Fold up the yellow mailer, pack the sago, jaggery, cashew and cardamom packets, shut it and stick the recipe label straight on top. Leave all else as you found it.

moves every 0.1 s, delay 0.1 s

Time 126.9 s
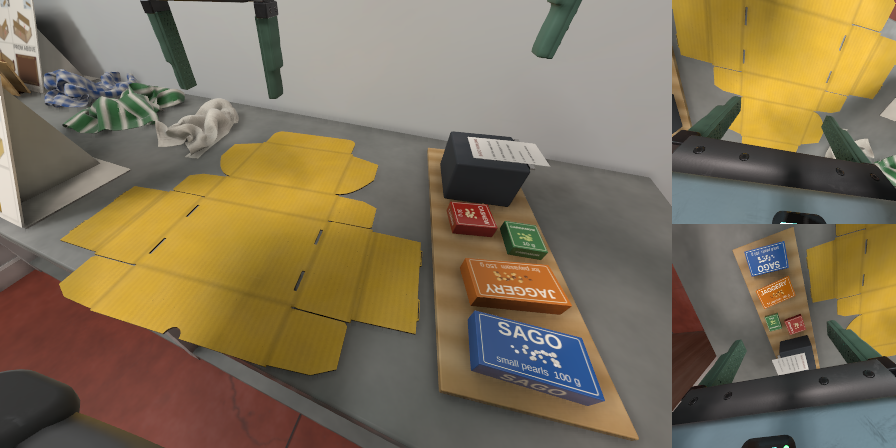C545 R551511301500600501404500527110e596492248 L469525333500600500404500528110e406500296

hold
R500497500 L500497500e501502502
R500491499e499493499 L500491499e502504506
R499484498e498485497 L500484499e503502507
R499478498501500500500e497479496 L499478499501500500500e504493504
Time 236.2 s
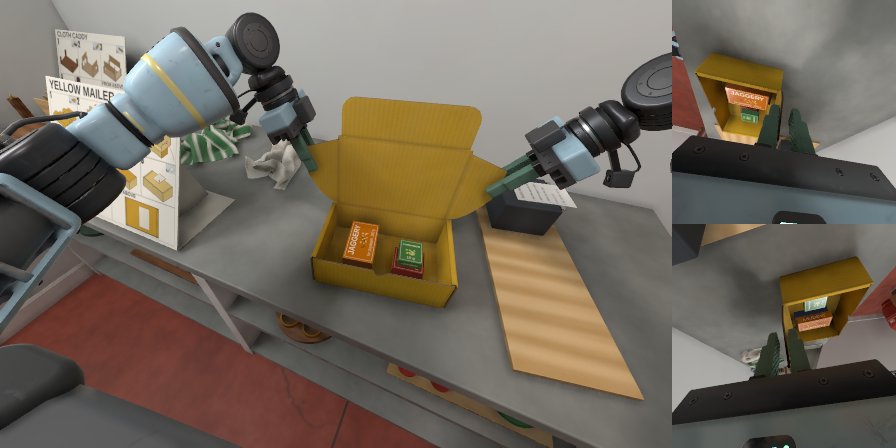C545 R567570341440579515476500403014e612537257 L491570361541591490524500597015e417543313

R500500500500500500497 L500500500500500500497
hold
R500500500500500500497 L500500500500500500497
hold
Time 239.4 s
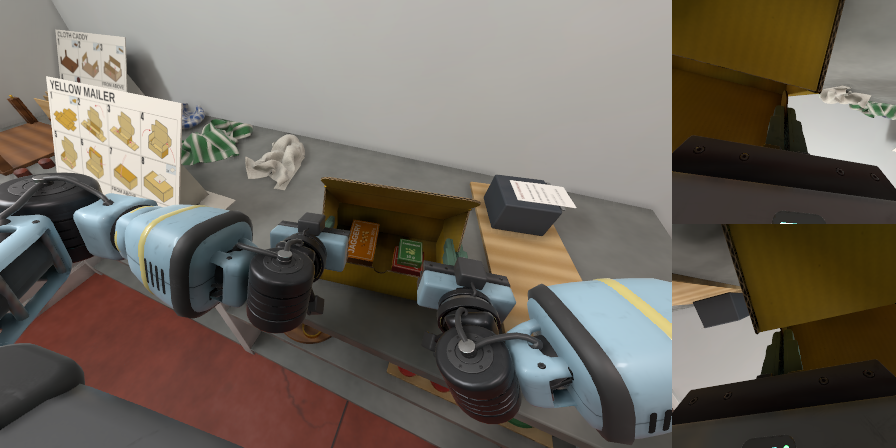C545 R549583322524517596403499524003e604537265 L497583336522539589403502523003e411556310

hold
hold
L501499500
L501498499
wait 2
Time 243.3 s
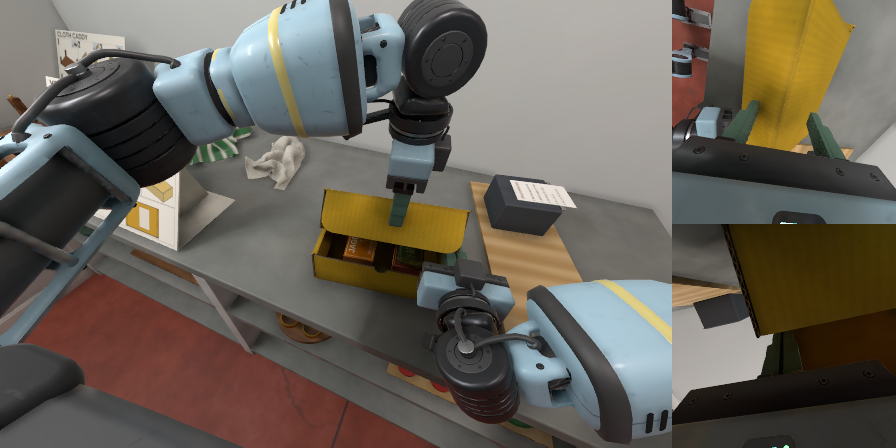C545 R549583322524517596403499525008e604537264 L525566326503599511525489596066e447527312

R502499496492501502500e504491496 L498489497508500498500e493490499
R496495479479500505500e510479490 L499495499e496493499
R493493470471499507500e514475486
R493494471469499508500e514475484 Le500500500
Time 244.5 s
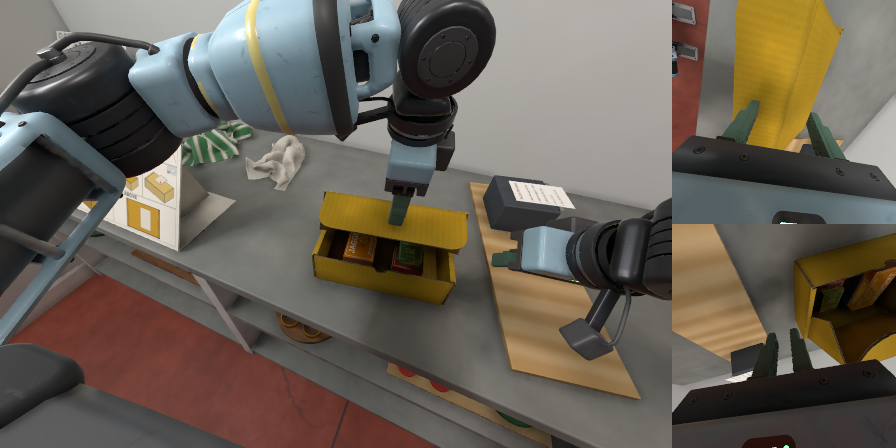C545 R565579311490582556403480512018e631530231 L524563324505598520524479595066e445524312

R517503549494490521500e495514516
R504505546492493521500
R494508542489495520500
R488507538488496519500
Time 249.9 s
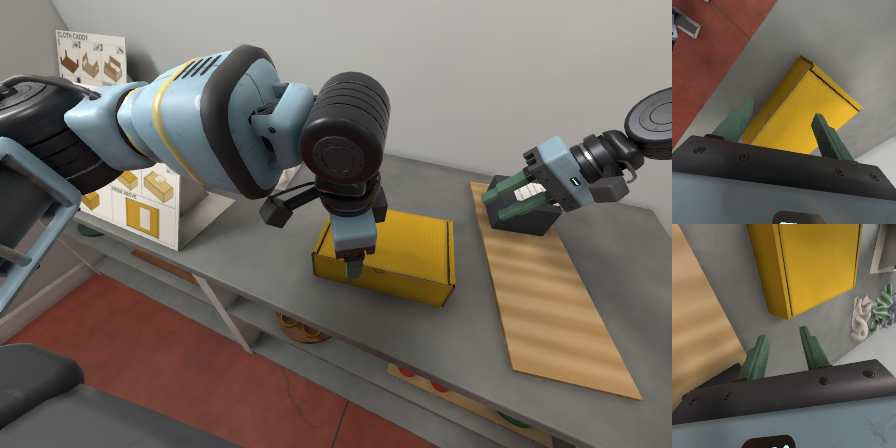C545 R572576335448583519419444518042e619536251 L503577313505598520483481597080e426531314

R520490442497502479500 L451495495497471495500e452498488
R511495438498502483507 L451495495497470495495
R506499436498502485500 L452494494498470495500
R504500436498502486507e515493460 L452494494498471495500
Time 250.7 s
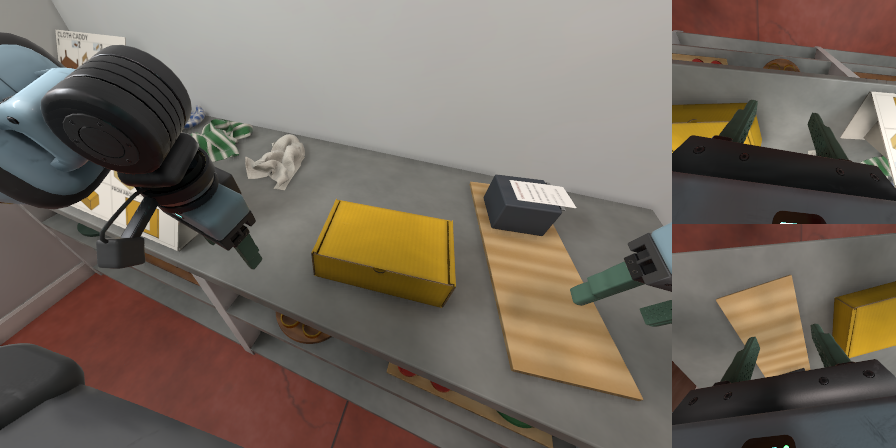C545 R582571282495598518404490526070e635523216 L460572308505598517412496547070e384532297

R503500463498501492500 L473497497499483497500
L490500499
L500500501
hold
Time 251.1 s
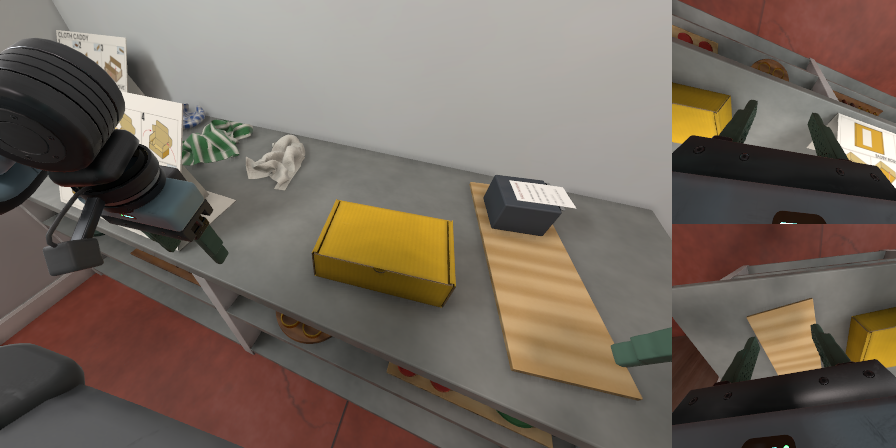C545 R583571270505598517404500528070e637526208 L451571307505598517404500528070e373534287

L500500500500500500500
hold
R499500499 L500500500
R499500498 L501500500
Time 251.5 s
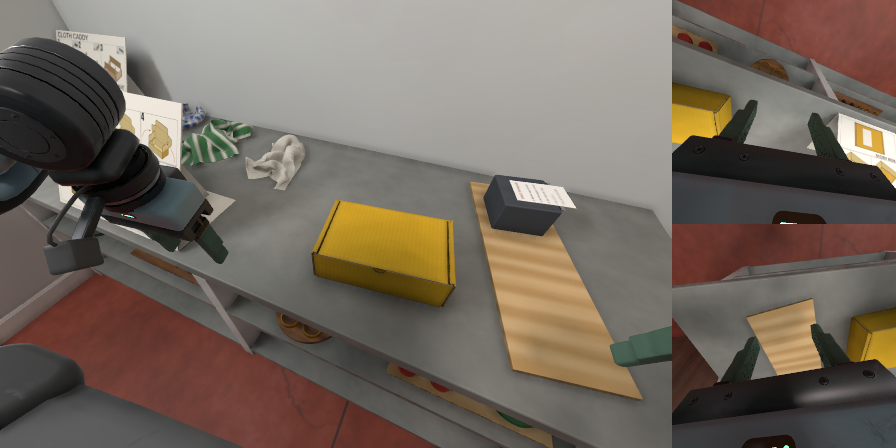C545 R583571270505599517404500527070e637525208 L450571307505598517404500528070e373534287

hold
hold
hold
B500498501
B499495505
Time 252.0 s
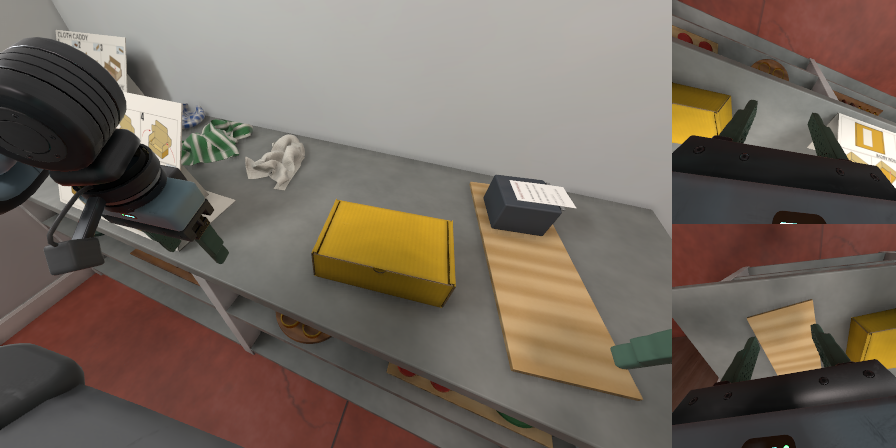C545 R583571269505599517404500527070e637525208 L451571307505598517404500528070e373534287

R500500500 B498490511
B497485518
B495480524
B494476528
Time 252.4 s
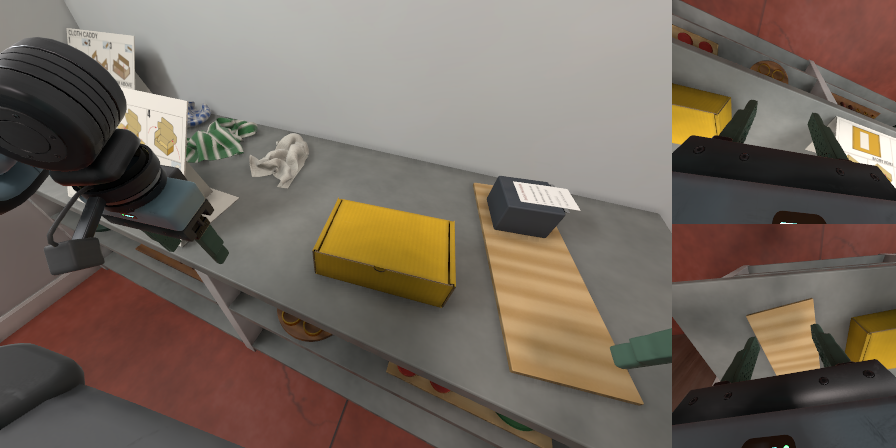C545 R583571269505599516404500527070e637525208 L451571307505598517404500528070e373534287

B494472533
B494469537
B493467540
B493464542
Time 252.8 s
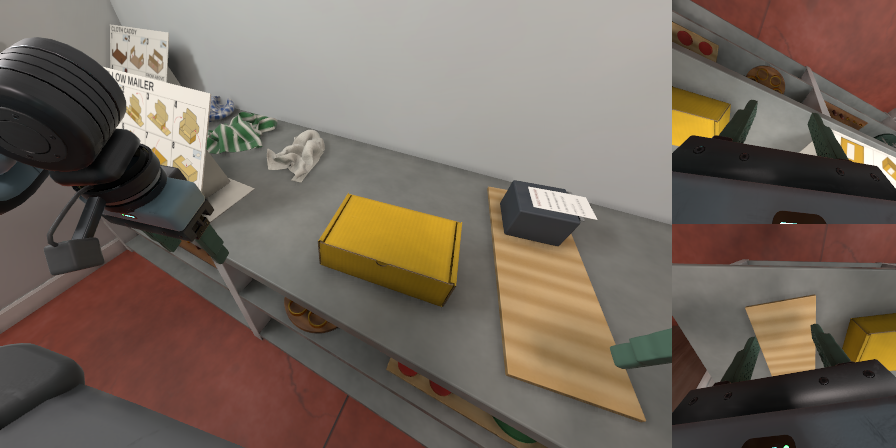C545 R582571269505599516404500527070e637525208 L451571307505598517404500528070e373534287

B492463543
B492462545
B492463544
B493464543
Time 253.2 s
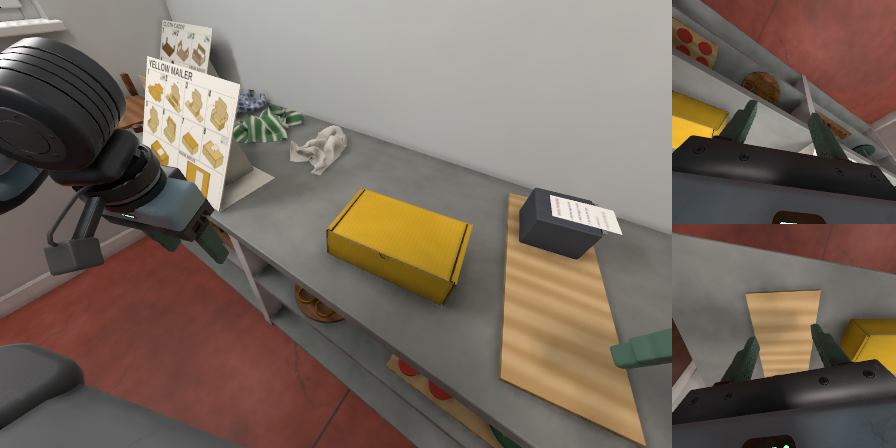C545 R582571269505599516404500527070e637525208 L451571307505598517404500528070e373534287

B493465541
B494468538
B494471535
B494474531
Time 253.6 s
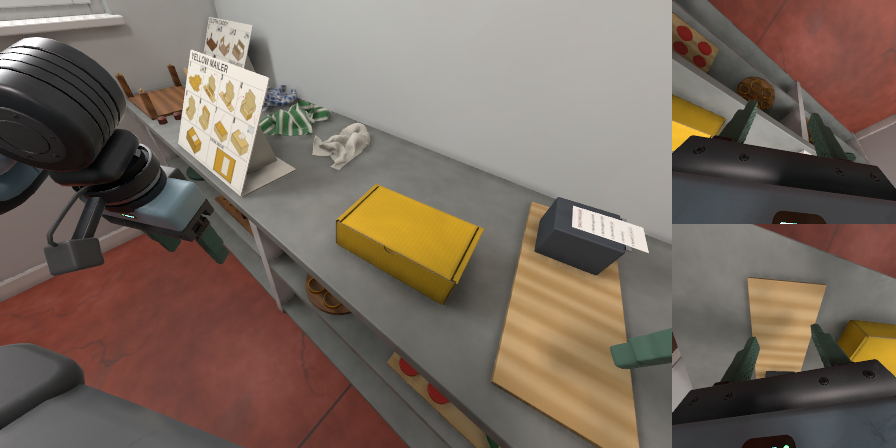C545 R582571269504599516404500527070e637525208 L451571307505598517404500528070e373534287

B495478526
B496483520
B497488515
B498493509
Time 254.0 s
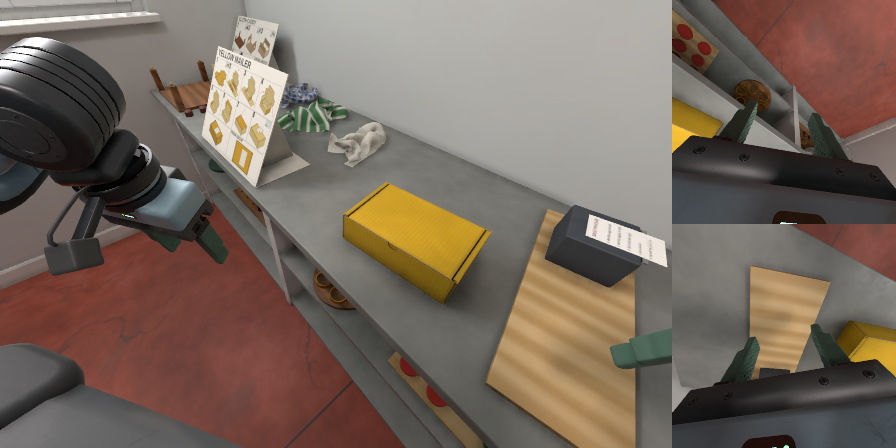C545 R582571269504599517404500527070e636525208 L451571307505598517404500528070e373534287

hold
hold
R514499511499484496496
R529498521499467492492
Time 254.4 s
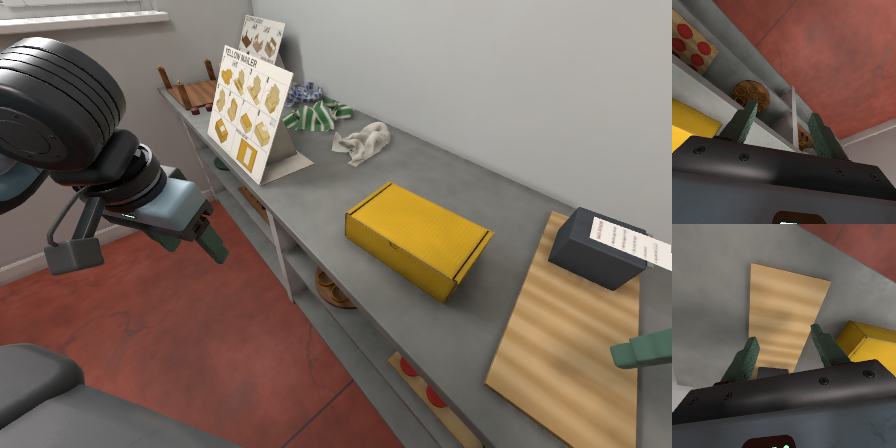C545 R582571269504599517404500527070e637525208 L451571307505598517404500528070e373534287

R537498524499461491500
R536498524499461490496
R536498525499460490500e499500502
R535498525499460490497e499498502
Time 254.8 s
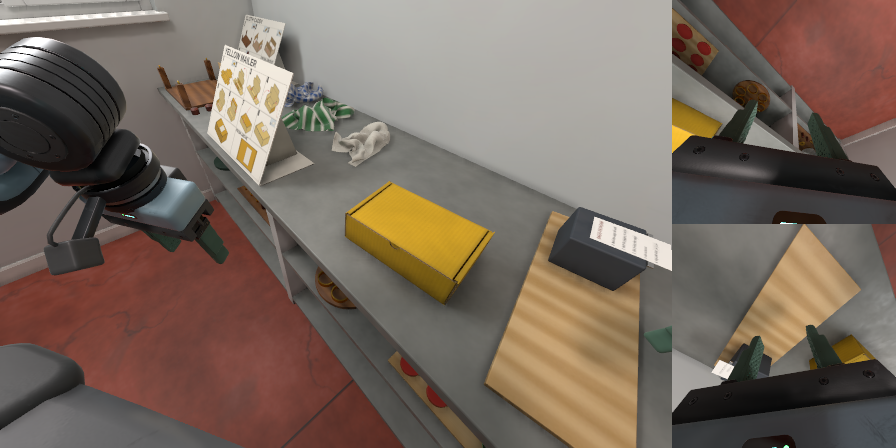C545 R596570279508598517404512476058e637528207 L451571307505598517404500528070e373534287

R535497525499460490500
R535498524500461490496
R534498525503461491500
R532497525507461494496
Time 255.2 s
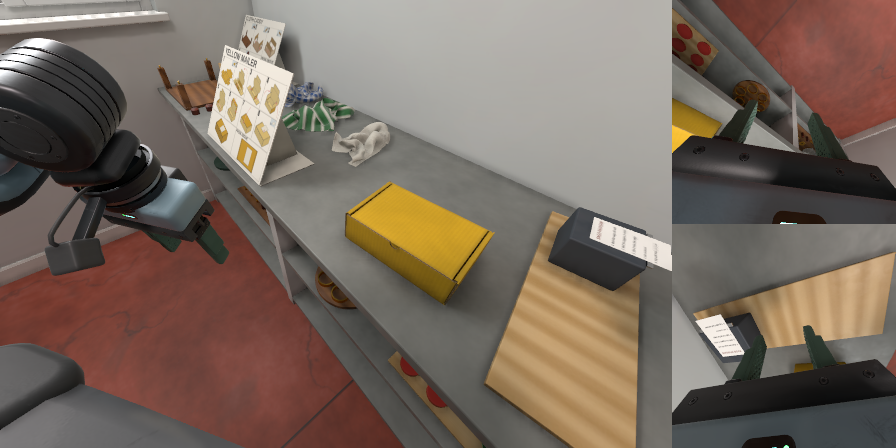C545 R609570288510598520431521431051e637528208 L451571307505598517404500528070e373534287

R529496524512462498500
R527496524516463501497
R524496522517465502500e502508486
R523496520516467502496e501505494
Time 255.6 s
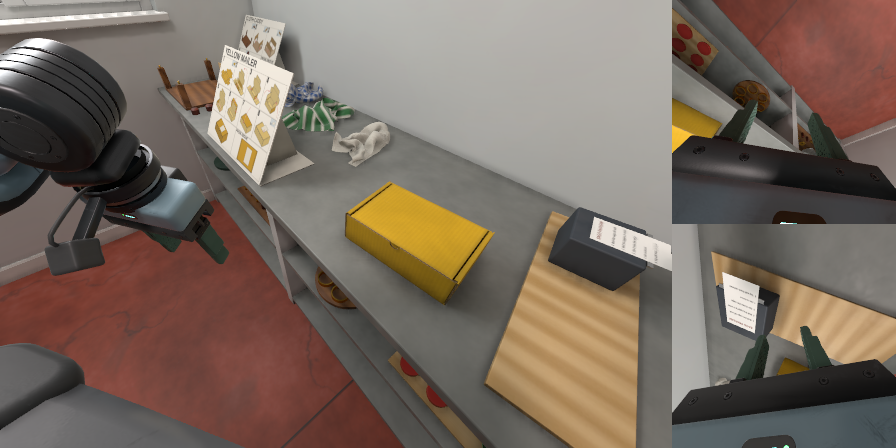C545 R624568300498593538486537408044e638533204 L451571307505598517404500528070e373534287

R522495519515468502500
R521495519515468502500
R520495518515468502497e498513521 Le500500501
R519496515514469502500e496519530 Le500499500
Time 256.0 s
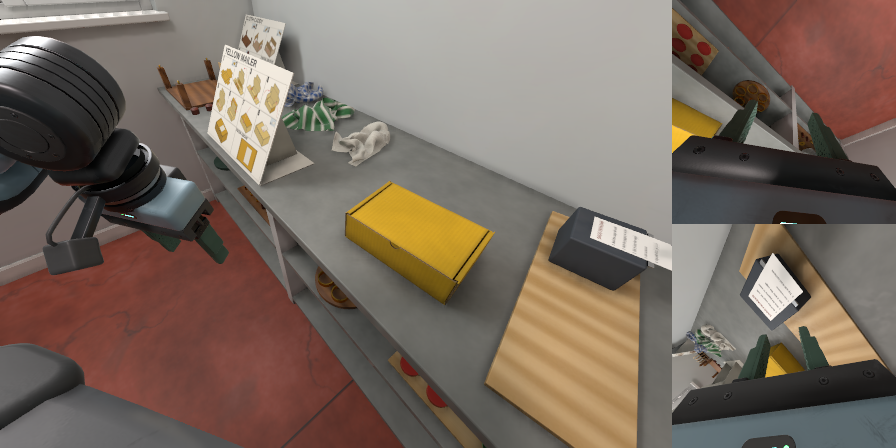C545 R632566307475584549522554419040e638534205 L451571307505598517404500528070e373534287

R518501514513471502500e493518537
R518514516510479501500e491512539
R519527519506488500500
R513522514503494500500
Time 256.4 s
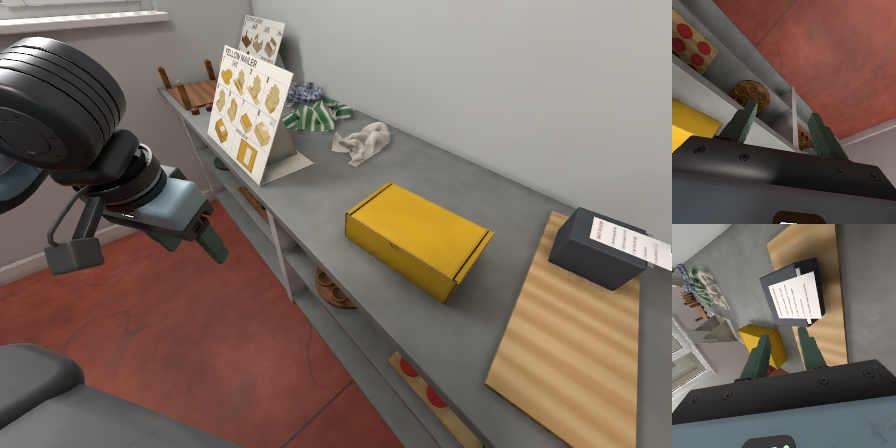C545 R640566314450572548550569447037e636541220 L451571307505598517404500528070e373534287

R506510505
hold
hold
R499511502
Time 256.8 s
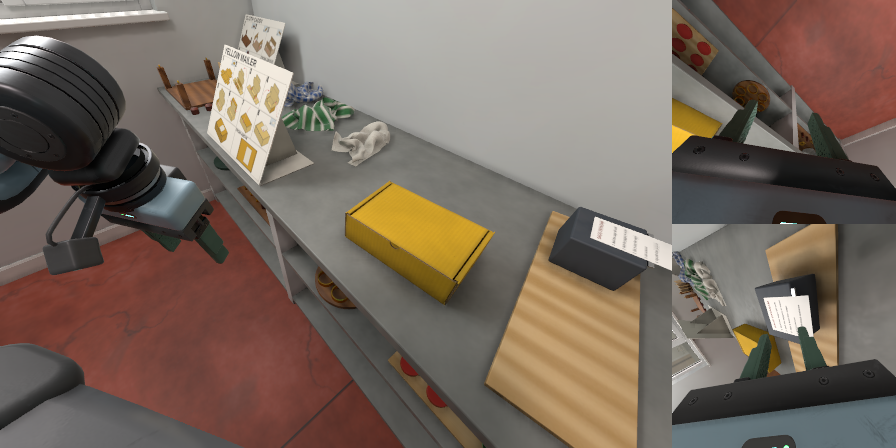C545 R644573318446570546553571454037e633543228 L451571307505598517404500528070e373534287

R497522503
R497524503
R497520503500501500500
R496516504
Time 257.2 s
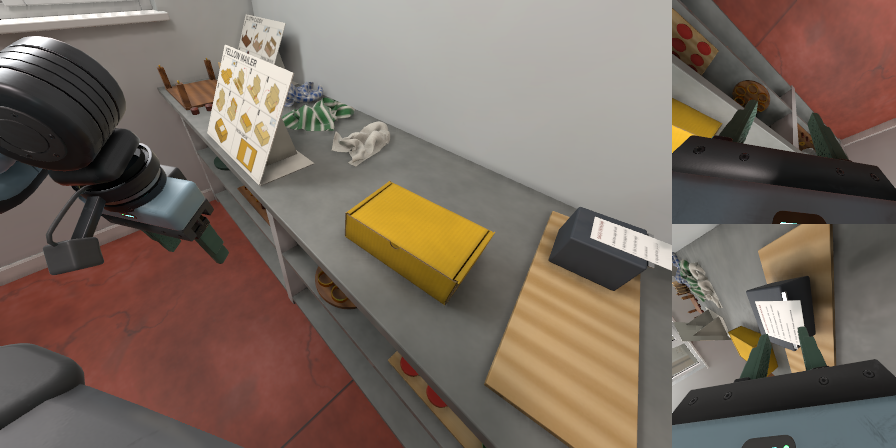C545 R644580319446571546553571454037e633546228 L451571307505598517404500528070e373534287

R495514504
R494510505
R492509507
R491506507
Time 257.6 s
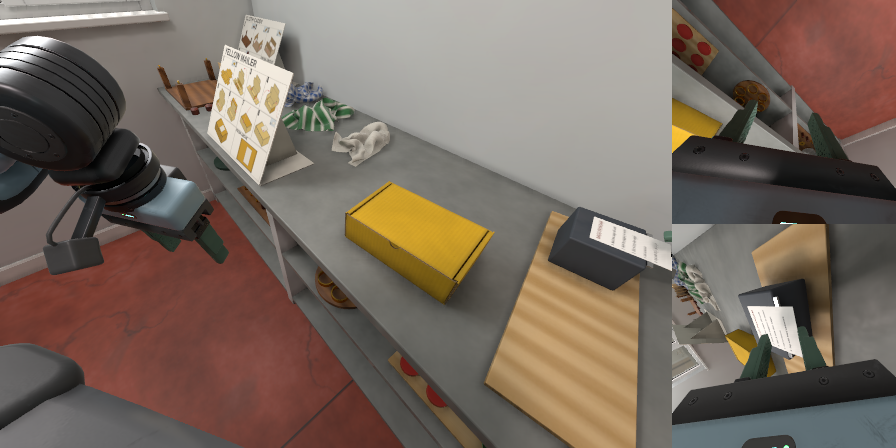C545 R642585320447570547553571454037e633549228 L451571307505598517404500528070e373534287

R491502507499499500463
R493501506
R494499504
R501498499
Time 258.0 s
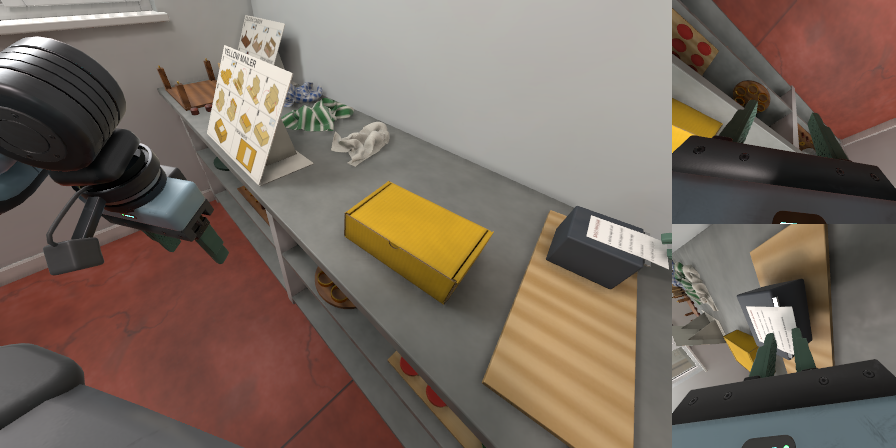C545 R641585322447571546554570453015e632548229 L451571307505598517404500528070e373534287

R504497496
hold
R500497500
R496487504498500498500e499489503
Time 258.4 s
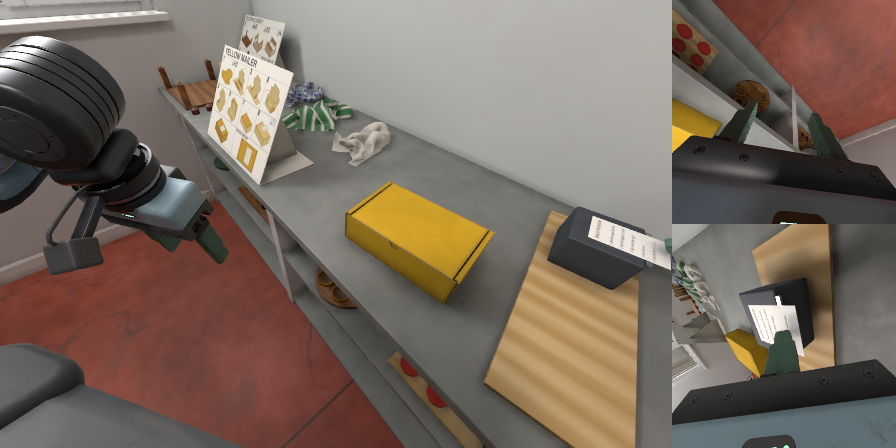C545 R641584321447571546553570453000e632548228 L451571307505598517404500528070e373534287

R492475507496500496500
R488469510495500494500
R488470511494500493500
R488470510493500492500
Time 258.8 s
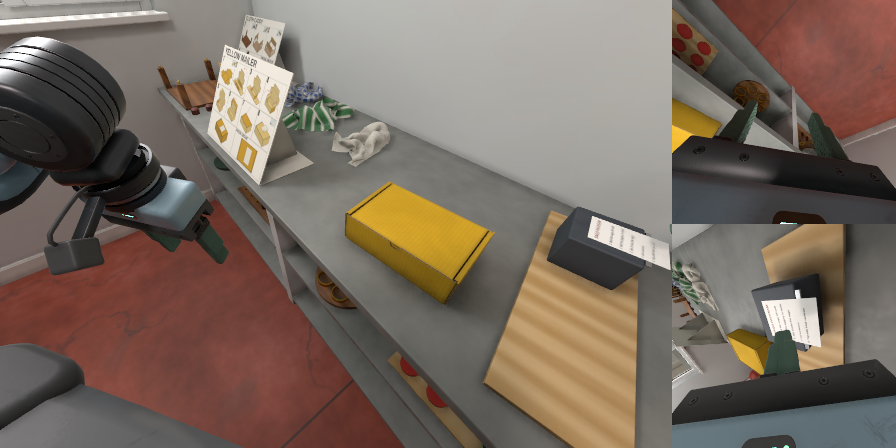C545 R638576324451576543557565450000e632543231 L451571307505598517404500528070e373534287

R489470510493500492500
R490469509494500493500
R492470507495500495500
R495481503497500497500
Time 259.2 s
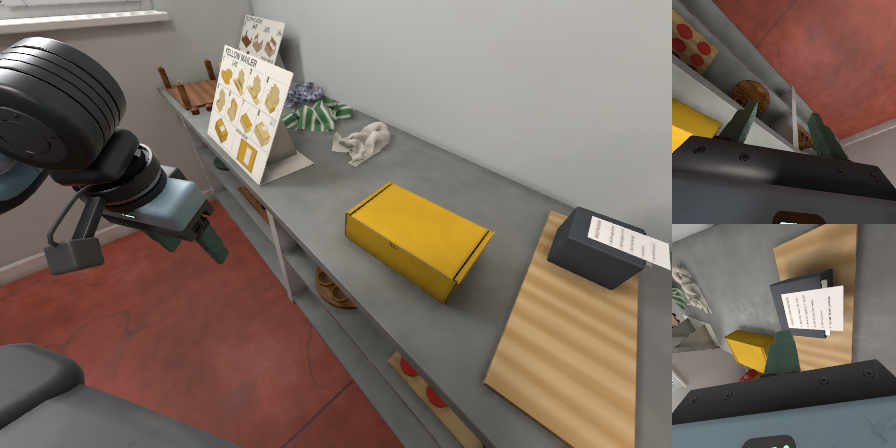C545 R634563328460585535564553444000e627534239 L451571307505598517404500528070e373534287

R499494501
R501500500
hold
hold
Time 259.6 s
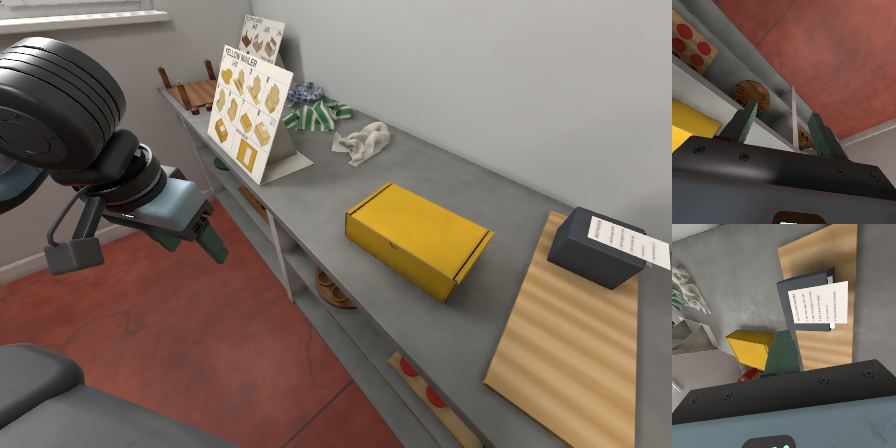C545 R633558329462587533565550443000e625531242 L451571307505598517404500528070e373534287

hold
hold
R500501501
hold
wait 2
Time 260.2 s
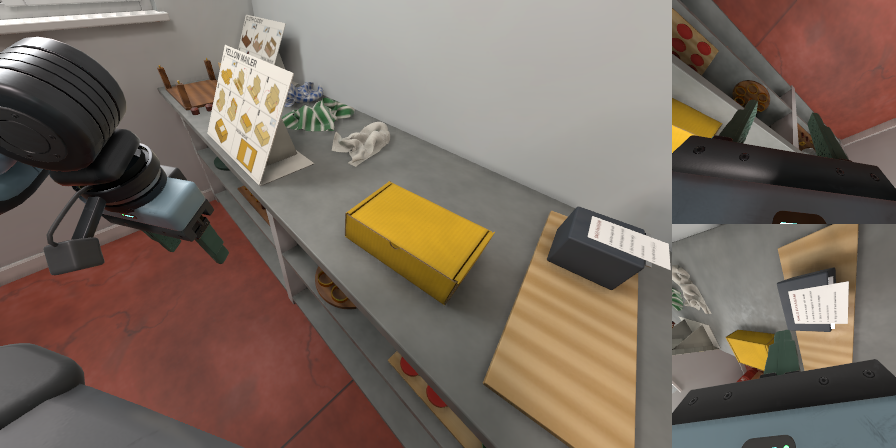C545 R633558329462586533565550443000e625531242 L451571307505598517404500528070e373534287

R505509496503500503518e508506490
R511518491506500507536e513514480
R515522488508500509500
R515522488508500509500
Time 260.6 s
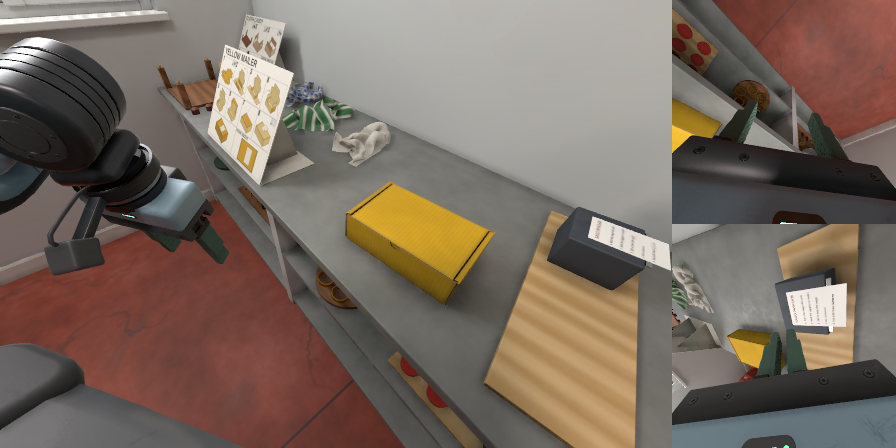C545 R635562327458583536562556445016e628533238 L451571307505598517404500528070e373534287

R518529484508500509500
R521534481507500508500
R516523487505500505500
R506507496
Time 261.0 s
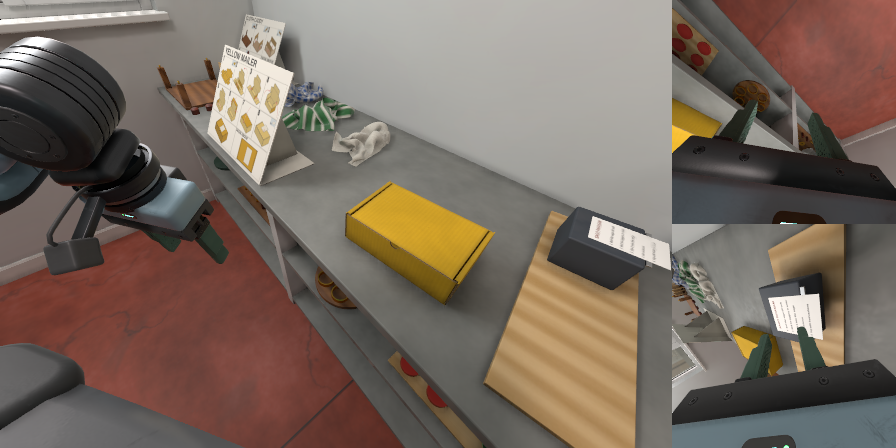C545 R641572322449574544555568452036e633543229 L451571307505598517404500528070e373534287

R500500500500500500500
hold
R500502500
R499511500
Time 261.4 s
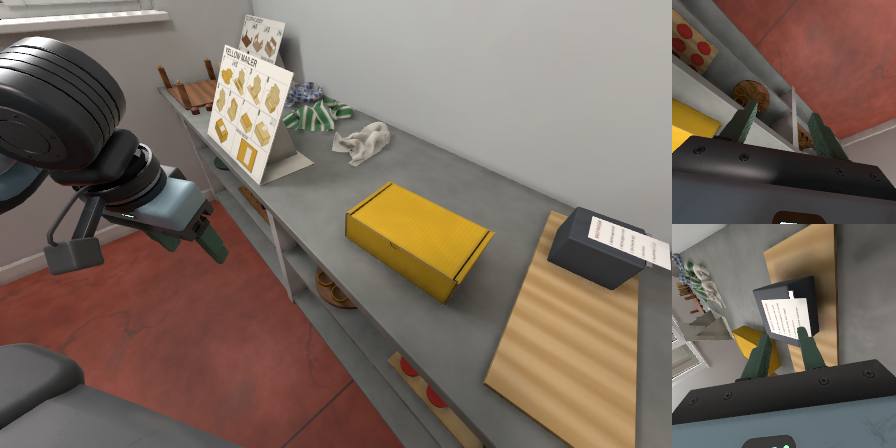C545 R644575319447571546553571454036e633544229 L451571307505598517404500528070e373534287

R499520500
R499522501
R499520502
R497516502e500503500
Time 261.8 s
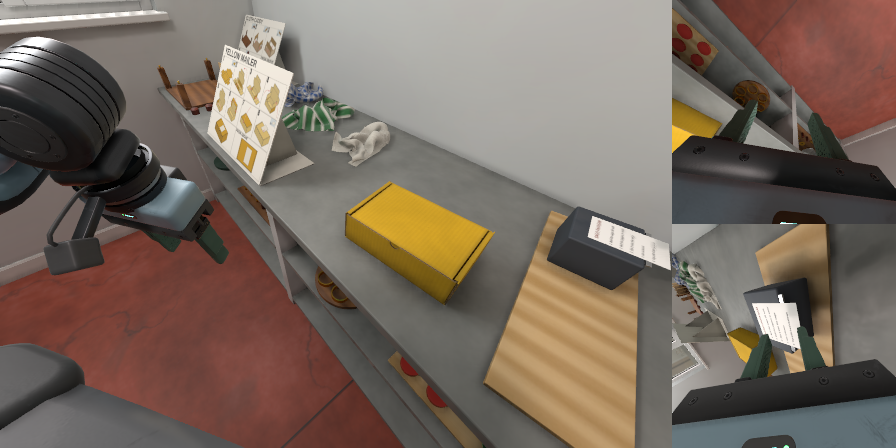C545 R643582320447571546553571454036e633547228 L451571307505598517404500528070e373534287

R495512503
R493507506
R492503507
R494496506
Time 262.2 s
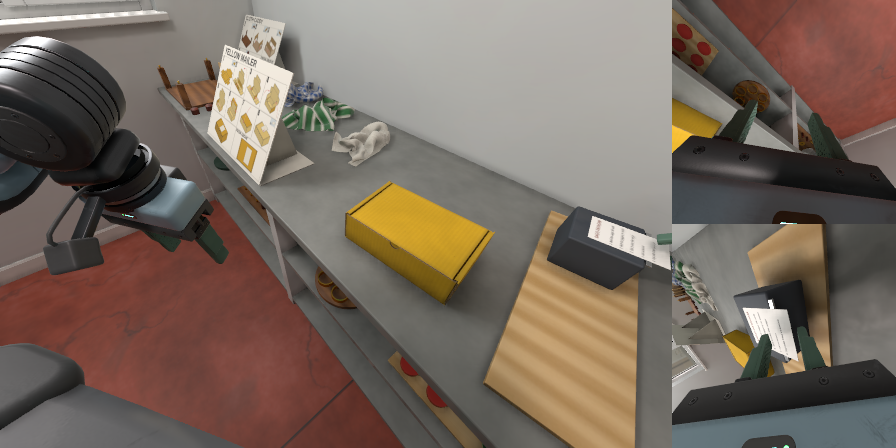C545 R641588321447571546553571454036e632549229 L451571307505598517404500528070e373534287

R496491504
hold
R499498500
hold
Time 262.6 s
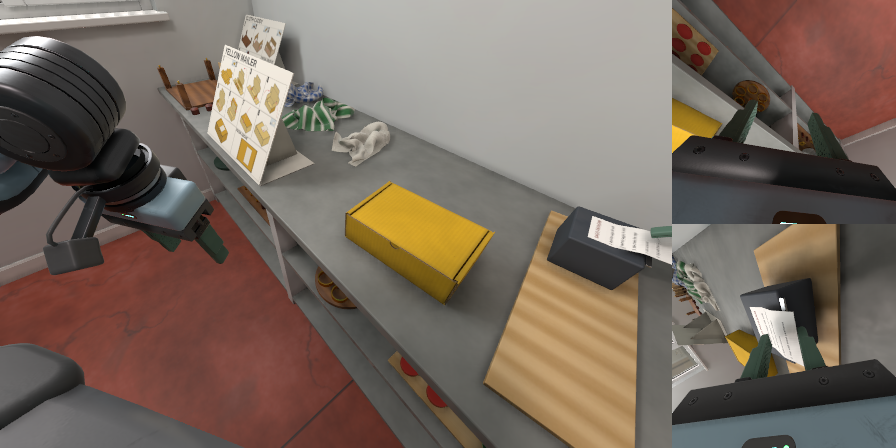C545 R640585323447571546553571454036e632548230 L451571307505598517404500528070e373534287

R500500500500500500482
R500500500
hold
hold
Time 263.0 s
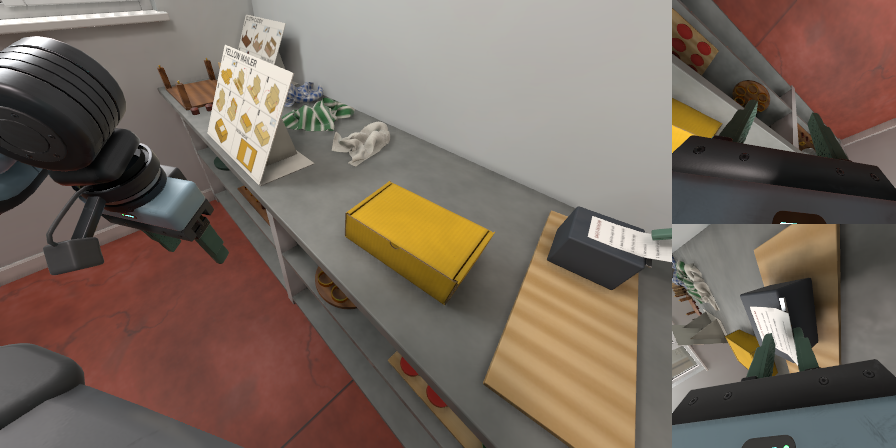C545 R639585323447571546553571454019e632548229 L451571307505598517404500528070e373534287

R502499498500500500482
R505498496
R506498495
hold
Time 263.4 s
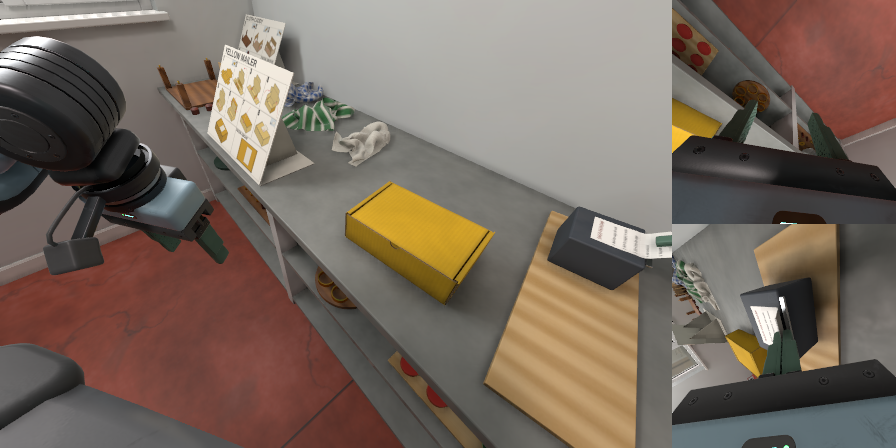C545 R640585322447571546553571454000e632548229 L451571307505598517404500528070e373534287

hold
hold
R496487504498500498500
R491474508496500496500
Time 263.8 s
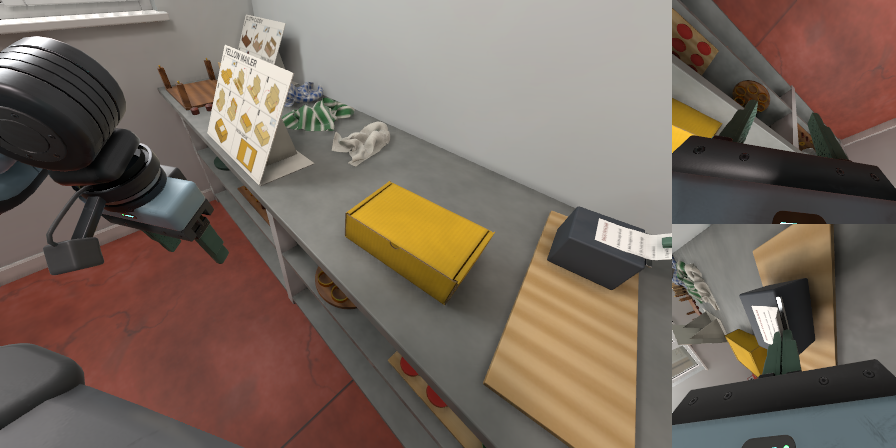C545 R641585322447571546553571454000e632548229 L451571307505598517404500528070e373534287

R487468510495500494500
R488470510494500493500
R489470510493500492500
R489470510493500492500e489475519
